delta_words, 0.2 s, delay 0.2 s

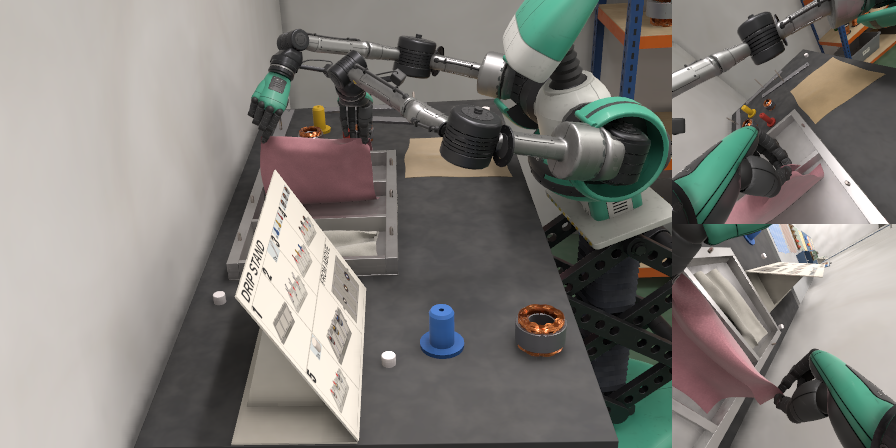R -208 654 1700, -43 90 3, -6 0 -100, 0, tips 15 40 124, 16 55 125, 7 44 65, -10 42 58, -22 41 53. L 16 672 1688, 0 100 1, -13 1 -99, 0, tips 15 -46 122, 19 -58 125, 3 -58 125, -13 -52 121, -27 -54 109. Base. Camera 845, -3 46 89, 100 7 0

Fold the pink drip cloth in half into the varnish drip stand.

R left 1 down 16 near 21 tipaway 0t500505498i501495498r500500499l500500500 L left 2 down 16 near 21 tipaway 0t505475486i500519492m501509496r500500500l499499500 B500500500
